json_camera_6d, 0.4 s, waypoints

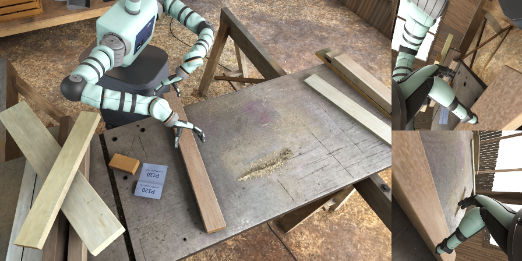R -25 52 1087, 18 94 30, 95 -24 18, 81, tips 13 -15 101, 18 94 102, 3 94 103. L -130 -155 1219, -14 82 55, 93 -8 35, 81, tips 13 16 101, 18 -94 101, 3 -94 102. Camera 1002, 0 -58 -81
{"right": {"position": [-0.025, 0.052, 1.087], "rotation": [-0.237, -0.255, 0.937, 0.954, -0.241, 0.176], "gripper": 0.081, "thumb": [0.013, -0.015, 0.101], "index": [0.018, 0.094, 0.102], "middle": [0.003, 0.094, 0.103]}, "left": {"position": [-0.130, -0.155, 1.219], "rotation": [-0.332, -0.560, 0.759, 0.934, -0.080, 0.349], "gripper": 0.081, "thumb": [0.013, 0.016, 0.101], "index": [0.018, -0.094, 0.101], "middle": [0.003, -0.094, 0.102]}}

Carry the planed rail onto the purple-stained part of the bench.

{"right": {"position": [-0.025, 0.051, 1.087], "rotation": [-0.238, -0.255, 0.937, 0.954, -0.241, 0.176], "gripper": 0.081, "thumb": [0.013, -0.015, 0.101], "index": [0.018, 0.094, 0.102], "middle": [0.003, 0.094, 0.103]}, "left": {"position": [-0.107, -0.158, 1.234], "rotation": [-0.285, -0.601, 0.746, 0.957, -0.227, 0.183], "gripper": 0.081, "thumb": [0.013, 0.016, 0.100], "index": [0.018, -0.094, 0.102], "middle": [0.003, -0.095, 0.103]}}
